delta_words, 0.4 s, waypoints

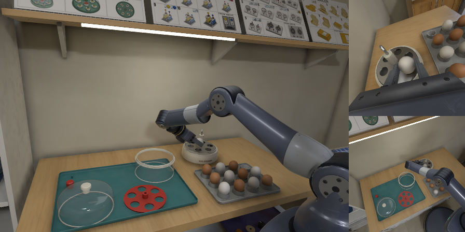R 146 433 1006, 75 58 31, 38 0 -92, 42. Base. Camera 540, 2 29 96, 100 -7 0

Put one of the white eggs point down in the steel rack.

R right 3 down 15 away 5 ccw 1 tipleft 3 close 6 B500500500
